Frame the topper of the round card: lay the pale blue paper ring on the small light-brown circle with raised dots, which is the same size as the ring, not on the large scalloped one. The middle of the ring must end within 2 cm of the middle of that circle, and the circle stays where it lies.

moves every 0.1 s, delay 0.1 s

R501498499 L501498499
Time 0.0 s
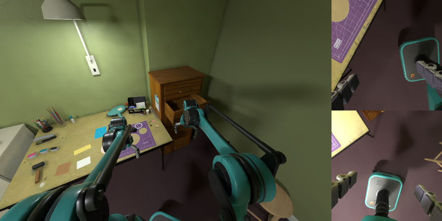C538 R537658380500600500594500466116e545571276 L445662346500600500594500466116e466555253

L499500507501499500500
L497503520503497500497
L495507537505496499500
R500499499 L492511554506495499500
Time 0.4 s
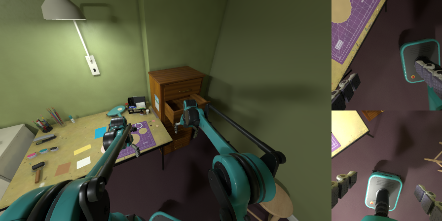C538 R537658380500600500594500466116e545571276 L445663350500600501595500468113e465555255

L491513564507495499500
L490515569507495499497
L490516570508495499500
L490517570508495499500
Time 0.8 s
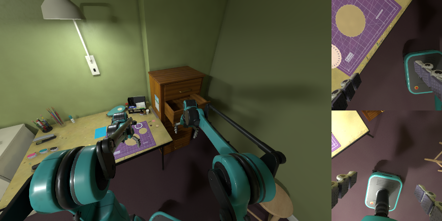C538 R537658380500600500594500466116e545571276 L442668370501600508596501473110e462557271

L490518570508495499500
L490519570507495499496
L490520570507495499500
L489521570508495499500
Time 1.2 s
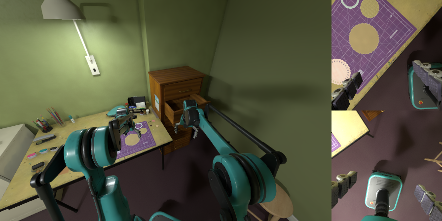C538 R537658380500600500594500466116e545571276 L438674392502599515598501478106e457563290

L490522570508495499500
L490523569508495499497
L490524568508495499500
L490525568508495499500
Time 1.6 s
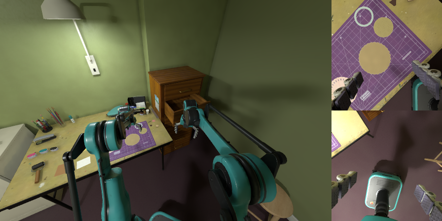C538 R537658380500600500594500466116e545571275 L435682415502597522599501484103e454573307

L490527567508495500500
L490529567508495500497
L490531565508494500500
L490534564507494499500
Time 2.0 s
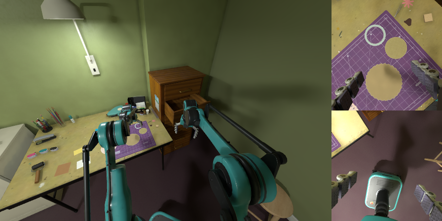C538 R537658379500600500594500466116e545571275 L432692437502595530599501490100e451587321

L491534560508495499500
L492534554508495499500
L493531545508495499500
L495526536508495499500
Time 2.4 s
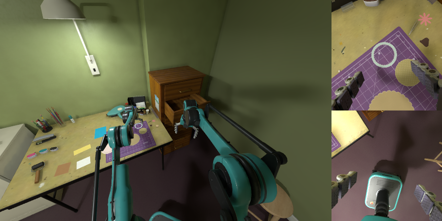C538 R537658379500600500594500466116e545571275 L429703456501593536600501496100e449606333

L497518524506496499500
L498509513505497500500
hold
L500499501
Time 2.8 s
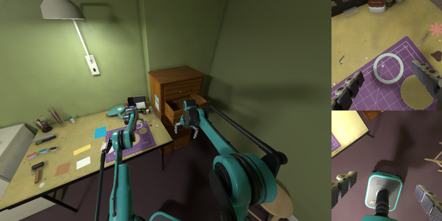C538 R537658379500600500594500466116e545571275 L428710464500591542600500500100e448618338

hold
L501498499500500500500
L501500500
L501507503
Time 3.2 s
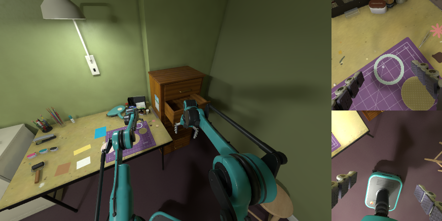C538 R537658379500600500594500466116e545571275 L428710464500590543600500500100e448619338

L501516506
L501523507
L501525506
L501521504
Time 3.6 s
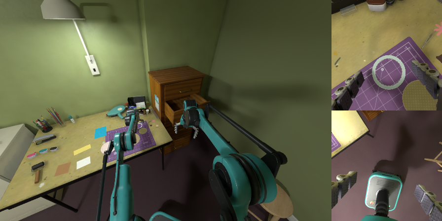C538 R537658379500600500594500466116e545571275 L428716466500591542600500500100e448624340

L501515501
L501508500
L501503499
hold
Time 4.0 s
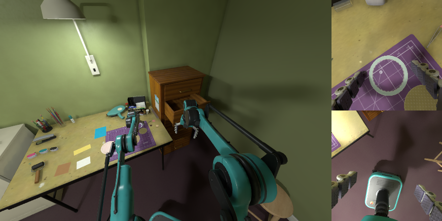C538 R537658379500600500594500466116e545571275 L428721467500591542600500500100e448631341

hold
L500498499500500500466
hold
hold
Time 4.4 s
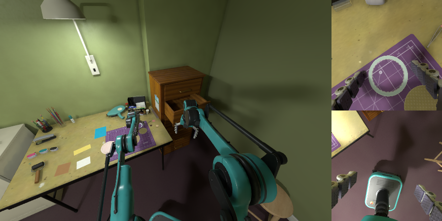C538 R537658379500600500594500466116e545571275 L428722467500591542600500500096e448631341

hold
L501504500
hold
L501503500
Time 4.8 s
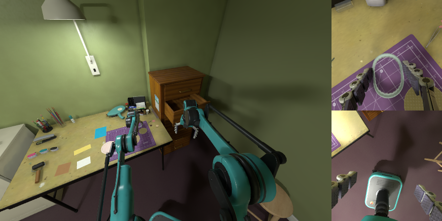C538 R537658380500600500594500466116e545571276 L428720468500591542600500500067e448631342

L501498500
L502491498
L505484494
L508478490
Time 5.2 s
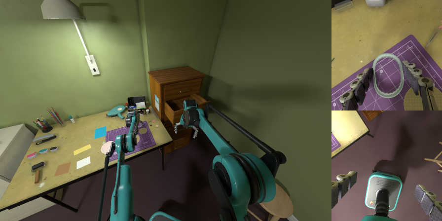C538 R537658379500600500594500466116e545571275 L428720467500591542600500500066e448630341

L507480489
hold
hold
hold
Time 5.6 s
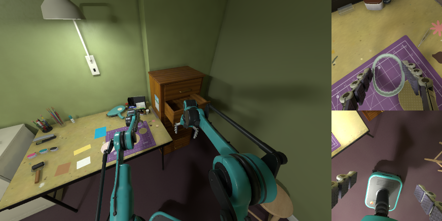C538 R537658379500600500594500466116e545571275 L430715465500591543600500500066e449622339

hold
hold
hold
L501497499
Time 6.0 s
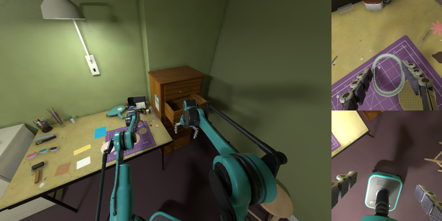C538 R537658379500600500594500466116e545571275 L430715464500591542600500500066e449621339

L501496499
L501495498
hold
hold
hold
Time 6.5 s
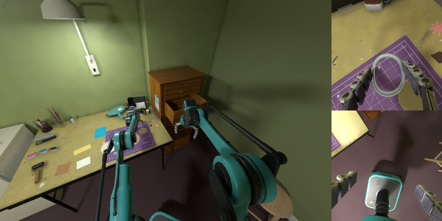C538 R537658379500600500594500466116e545571275 L430714464500591542600500500066e449621339

L509497489
L518496478
L528495466
L532497460
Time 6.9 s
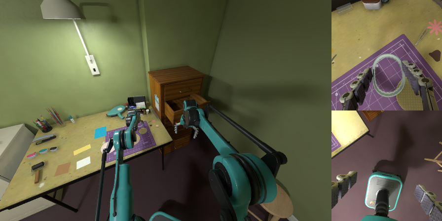C538 R537658379500600500594500466116e545571275 L432714462500591542600500500066e450617338

L530503463
L525510470
L516514481
L508514489
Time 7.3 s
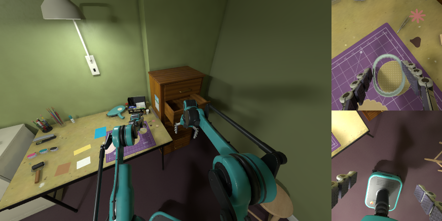C538 R537658379500600500594500466116e545571275 L441715451500590543600500500066e454606334

L504510495
hold
hold
hold
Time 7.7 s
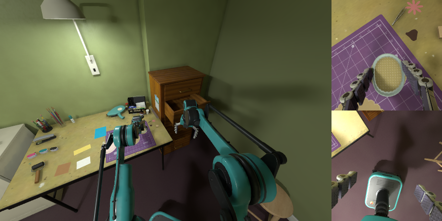C538 R537658379500600500594500466116e545571275 L443719448500590543600500500066e455606335

hold
L500498499500500500532
hold
hold
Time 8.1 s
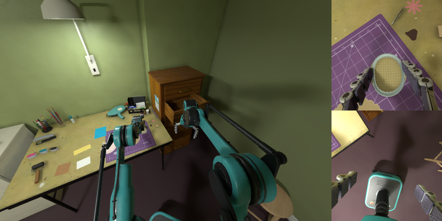C538 R537658379500600500594500466116e545571275 L443719448500591542600500500070e455606335

hold
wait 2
L501496499500500500518
L501487497
L501475495
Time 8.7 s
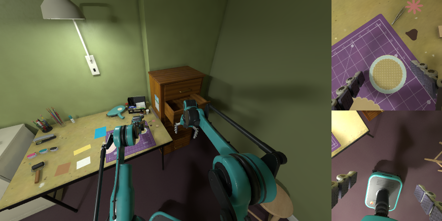C538 R537658379500600500594500466116e545571275 L443719448500591542600500500098e455606335

L500462491
L500453487
L500448483
L501448480
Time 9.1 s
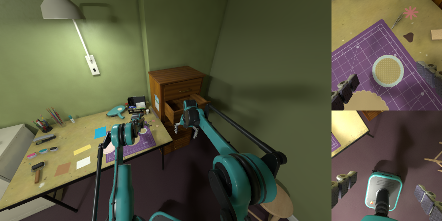C538 R537658379500600500594500466116e545571275 L443710446500591542600500500116e455599331

L501452478
L501460477
L500473483
L500485490
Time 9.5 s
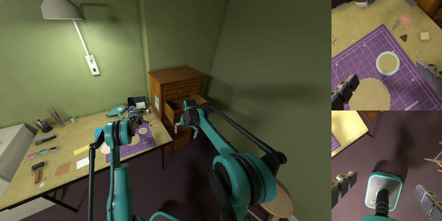C538 R537658379500600500594500466116e545571275 L443695440500591542600500500116e456587323

hold
hold
hold
hold
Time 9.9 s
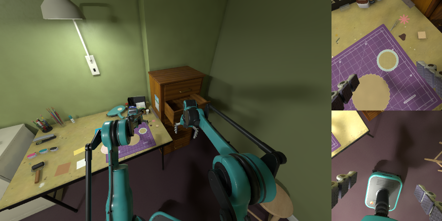C538 R537658379500600500594500466116e545571275 L443692438500591542600500500116e456584320

hold
hold
hold
hold
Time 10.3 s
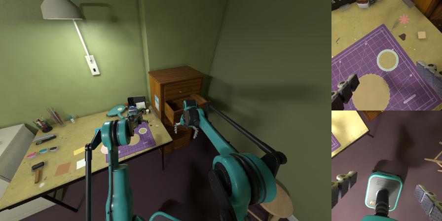C538 R537658379500600500594500466116e545571275 L443692438500591542600500500116e456584320

hold
hold
hold
hold
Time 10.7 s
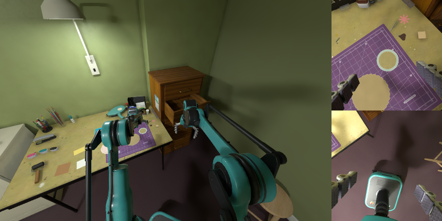C538 R537658379500600500594500466116e545571275 L443692438500591542600500500116e456584320

done
